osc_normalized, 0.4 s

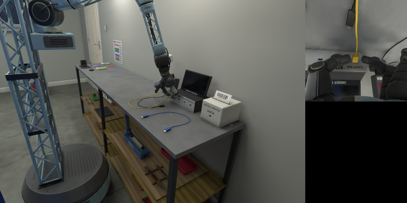R 731 -277 54, 35 9 -93, -16 99 3, 28, tips 0 -27 158, 30 124 157, 0 24 160, -30 125 157. Camera 109 -1228 480, 42 82 -38, 90 -44 2

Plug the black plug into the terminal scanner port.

[-0.318, -0.149, 0.209, 0.023, -0.001, -0.093, 0.63, 0.000, 0.000, 0.000, 0.000, 0.000, 0.000, 0.000, 0.000, 0.000, 0.000, 0.000, 0.000]
